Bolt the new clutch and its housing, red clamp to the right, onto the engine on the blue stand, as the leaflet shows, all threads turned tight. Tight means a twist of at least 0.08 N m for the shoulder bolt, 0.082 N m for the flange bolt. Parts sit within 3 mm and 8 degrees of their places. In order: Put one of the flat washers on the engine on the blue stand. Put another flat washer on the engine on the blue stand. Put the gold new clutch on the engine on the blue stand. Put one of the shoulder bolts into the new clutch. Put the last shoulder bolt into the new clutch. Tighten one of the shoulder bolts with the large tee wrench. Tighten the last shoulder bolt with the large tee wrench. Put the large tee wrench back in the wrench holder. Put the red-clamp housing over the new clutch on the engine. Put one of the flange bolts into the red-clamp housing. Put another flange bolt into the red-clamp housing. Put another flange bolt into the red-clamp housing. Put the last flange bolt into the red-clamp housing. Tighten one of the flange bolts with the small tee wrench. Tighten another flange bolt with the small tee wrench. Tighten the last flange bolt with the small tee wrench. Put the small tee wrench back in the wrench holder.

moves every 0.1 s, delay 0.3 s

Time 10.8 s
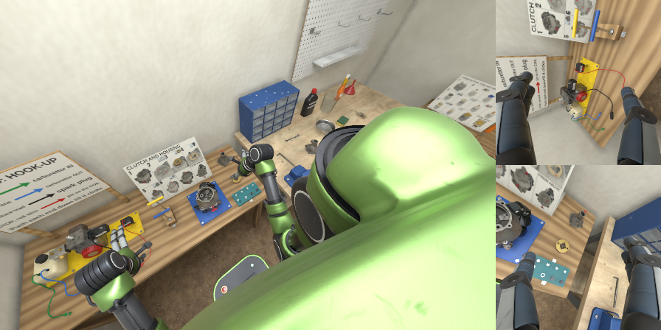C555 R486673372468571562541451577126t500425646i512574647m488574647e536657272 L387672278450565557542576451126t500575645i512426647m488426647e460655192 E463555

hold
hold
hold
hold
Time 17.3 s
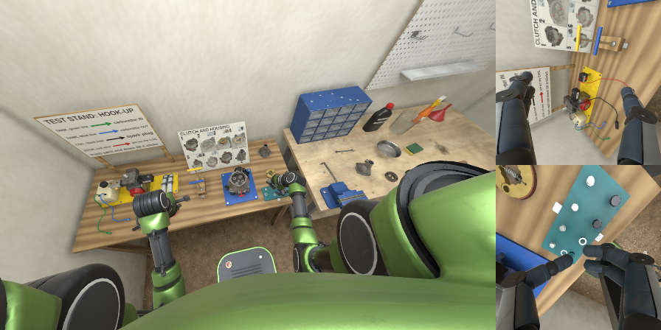C558 R539732351498600502579503439013t500484629i512514631m488514631e549656256 L416671323479564573518576438126t500575645i512426647m488426647e447654216 E488558

R502523494
R501518496
R500513498
R500508499
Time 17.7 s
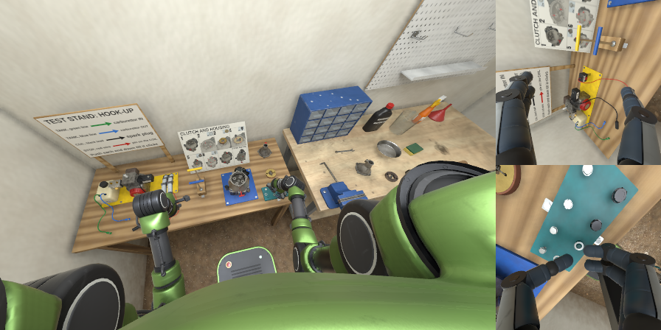C558 R540741349498600501579503439014t500484629i512515631m488515631e549656257 L416671323479564573518576438126t500575645i512426647m488426647e447654216 E488558

R500504499
hold
hold
hold
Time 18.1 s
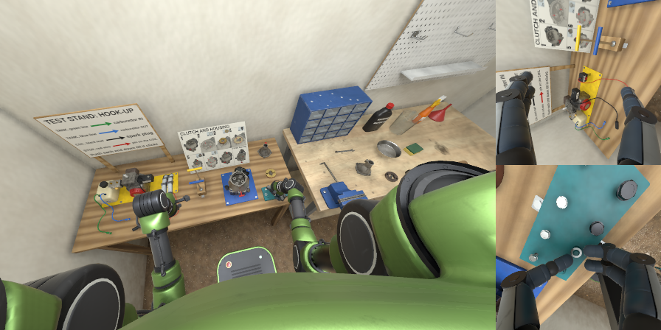C558 R540746349498600501579503439014t500484629i512515631m488515631e549656258 L416671323479564573518576438126t500575645i512426647m488426647e447654216 E488558

Rt500505500i500495500m500495500
hold
Rt500505500i500495500m500495500
Rt500505500i500495500m500495500
Rt500500499i500499500m500495500
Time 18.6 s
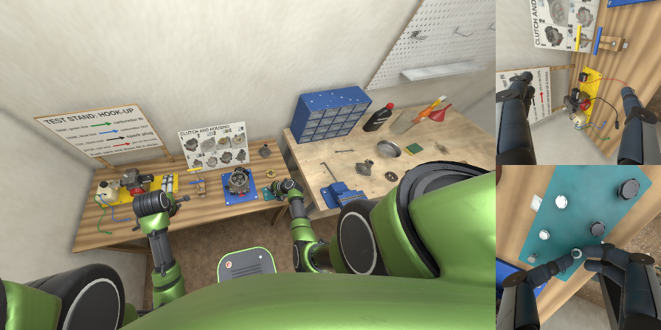C558 R540747349498600502579503439008t500487629i512512631m488512631e549656259 L416671323479564573518576438126t500575645i512426647m488426647e447654216 E488558

Rt500500499i500500499m500495500
Rt500503498i500498498m500500499
Ri500498499m500501499
hold
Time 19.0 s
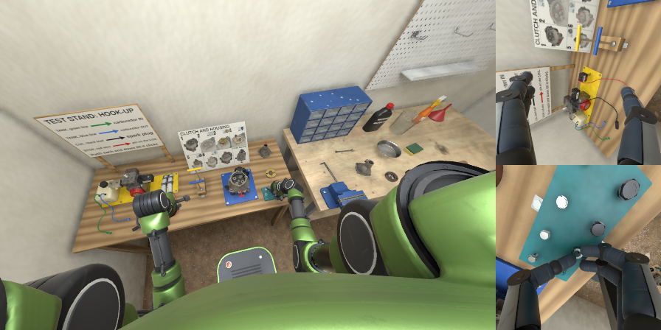C558 R540747349498600502579503439004t500488630i512511632m488507631e549656259 L416671323479564573518576438126t500575645i512426647m488426647e447654216 E488558

hold
Ri500497499
hold
hold
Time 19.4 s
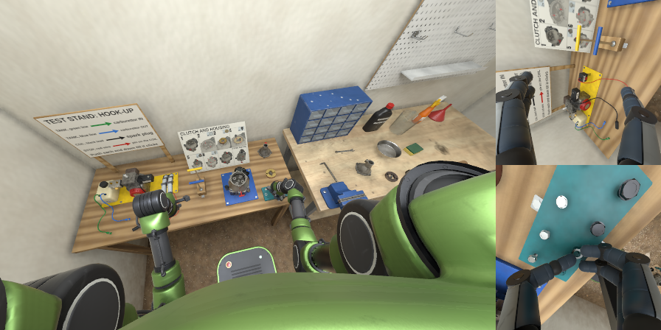C558 R540747349498600502579503439004t500489630i512511631m488507630e549656259 L416671323479564573518576438126t500575645i512426647m488426647e447654216 E488558

hold
R501498498
R501495498
R500491498
R500487499
R500483499
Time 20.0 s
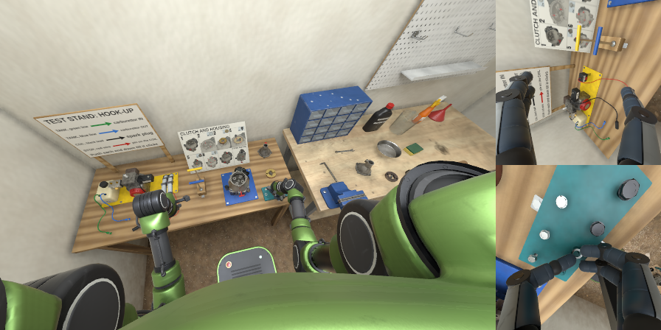C558 R540746349498600502579503439004t500488630i512511631m488507630e549656258 L416671323479564573518576438126t500575645i512426647m488426647e447654216 E488558

R500483500
R500486500
R500491500
hold
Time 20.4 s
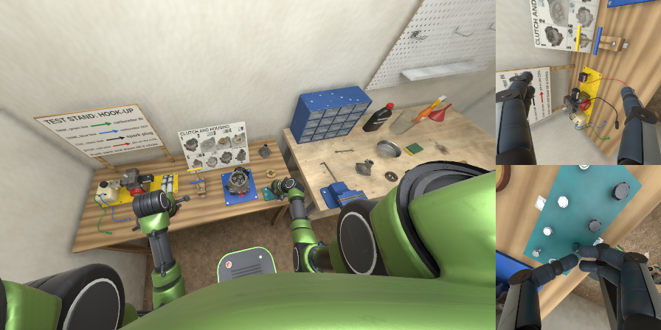C558 R540742349498600502579503439000t500491628i512509630m488507630e549656257 L416671323479564574518577438126t500575645i512426647m488426647e447654216 E488558

hold
hold
hold
Rt500498501i500502500m500502501
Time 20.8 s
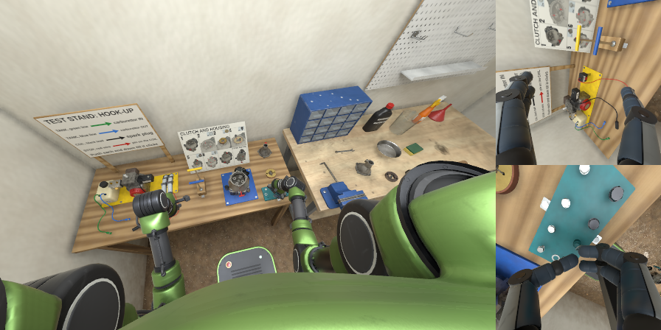C558 R540739349498600502579503439000t500491628i512509630m488508630e549656256 L416671323479564573518576438126t500575645i512426647m488426647e447654216 E488558

Rt500494501i500505500m500506501
Rt500491501i500508500m500509501
hold
hold
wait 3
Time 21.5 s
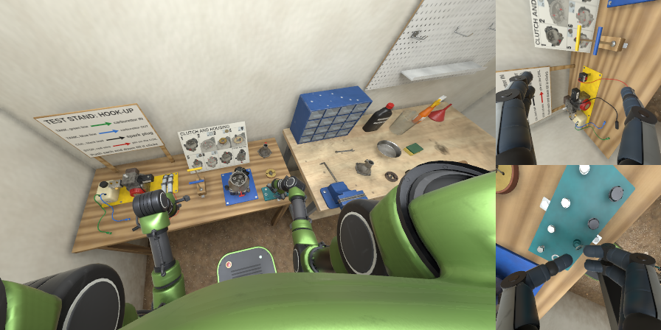C558 R540739349498600502579503439016t500483630i512516630m488516631e549656256 L416671323479564573518576438126t500575645i512426647m488426647e447654216 E488558

hold
R499499499501494500500t500501499i500499500m500499499
R498499499501486500500t500504498i500498499m500497498
R497499500501472499500t500501499i500499500m500499499
R496498500500460499500t500503498i500498499m500497499
R495498501500451498500t500505497i500496498m500496498
R494498501500447499500
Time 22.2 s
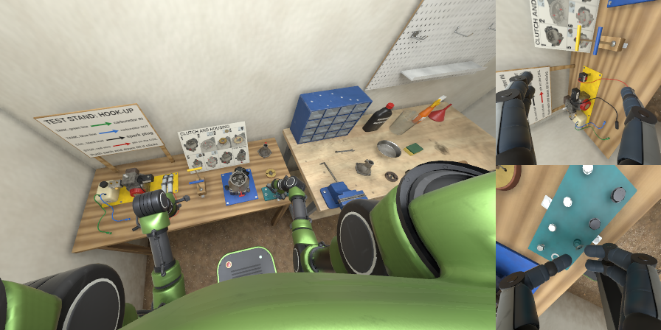C558 R540739349498600502585503447014t500484628i512516630m488515630e549656258 L416671323479564573518576438126t500575645i512426647m488426647e447654216 E488558

R493497501500445499500t500497502i500501501m500502501
R493497501500444499500t500496503i500502502m500502502
R493497501501444498500
R493497500503444498500m500501501
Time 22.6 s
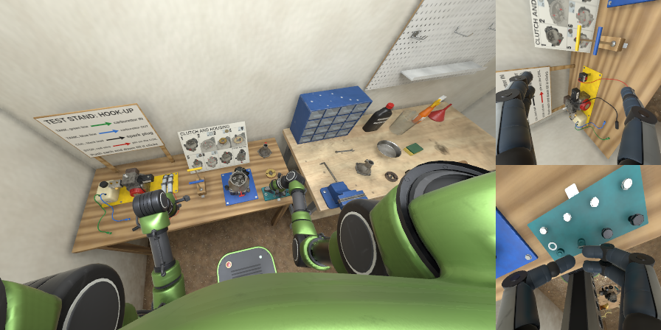C558 R538739349499600502600501492007t500488626i512513629m488512628e550656265 L416671323479564573518576438126t500575645i512426647m488426647e447654216 E488558

R493497500505444498500t500500501
R493497500507444497500
R493498500507444496500
R493498500507444495500
